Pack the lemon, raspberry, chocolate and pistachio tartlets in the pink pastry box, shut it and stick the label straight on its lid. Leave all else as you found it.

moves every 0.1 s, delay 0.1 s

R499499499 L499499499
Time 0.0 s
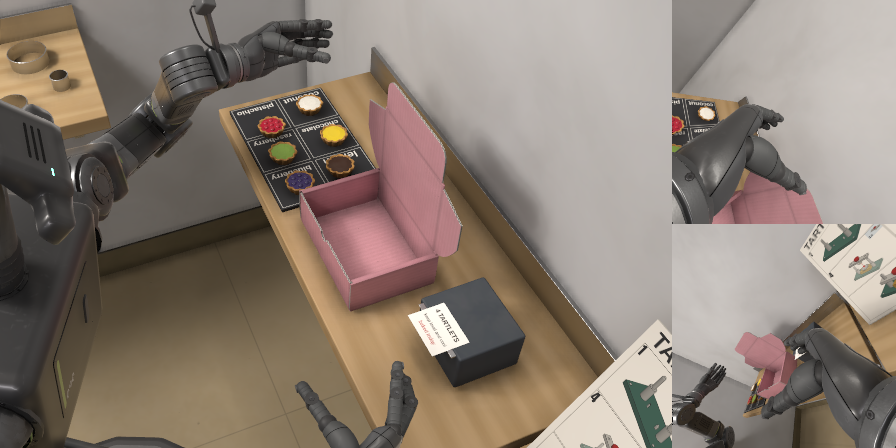C548 R505700367476496597597505524096t515488623i521606624m504606625r487607622l472604602e440758294 L495671501600503498499481402096t515512623i521394624m504394625r487393622l472396602e419726517

B499501505
B495503516
B490505533
B485507549
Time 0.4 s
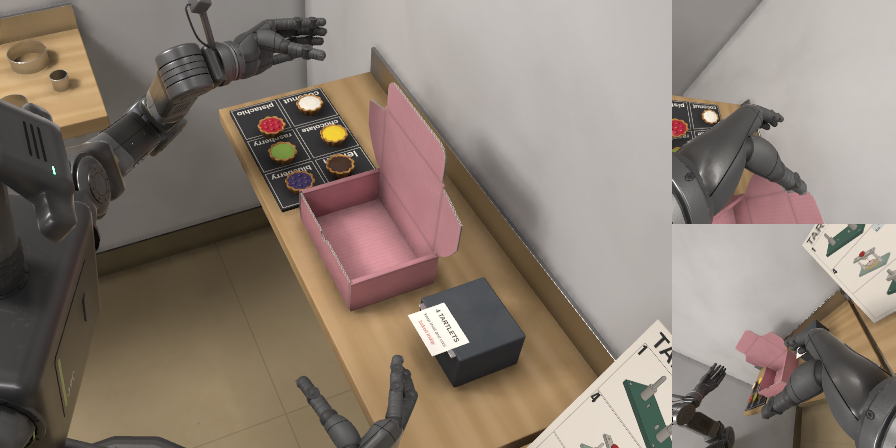C548 R505701371473496596596505527096t515488623i521606624m504606625r487607622l472604602e441758296 L492672505600504501502481402096t515512623i521394624m504394625r487393622l472396602e416726518

B481508561
B479509568
B478510572
B478510572
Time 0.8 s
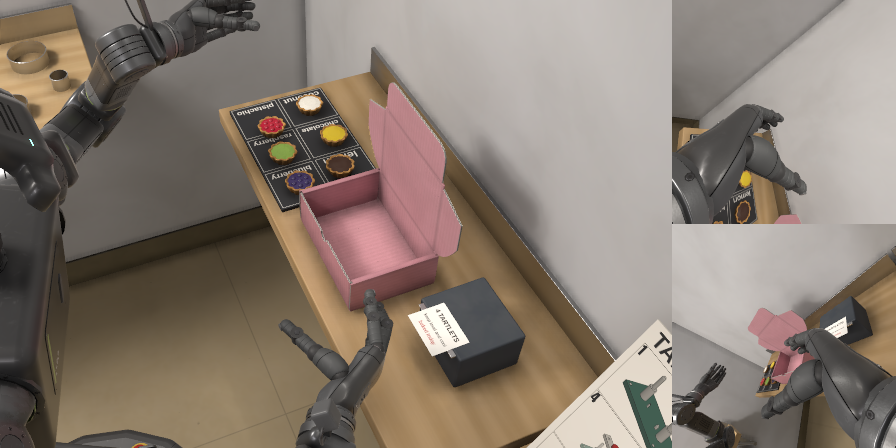C548 R497700396457496590590505544096t515488623i521606624m504606625r487607622l472604602e448758309 L460671525598503519519480404096t515512623i521394624m504394625r487393622l472396602e387726524

B480509567
B483508557
B487506543
B492504527
